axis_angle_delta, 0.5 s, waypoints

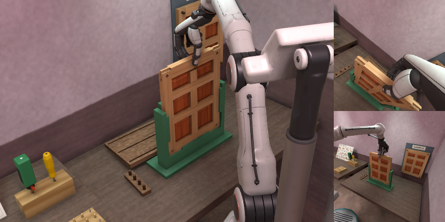R 528 -429 447, -13 6 -99, 98 -14 -14, 17, tips 23 47 178, 31 87 176, 6 84 173, -14 57 94, -31 55 85. Base. Camera -205 745 1133, 49 -67 -55, -83 -56 -5

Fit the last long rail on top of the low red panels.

position: 0.0 0.0 -1.6; rotation: -0.27 0.96 0.00 0.5; gripper: 0.2; thumb: 0.3 3.2 -1.1; index: -0.1 -1.5 -0.5; middle: 0.1 -1.4 -0.6; ring: 0.0 0.0 0.0; little: 0.0 0.0 0.0
base: 0.0 0.0 0.0
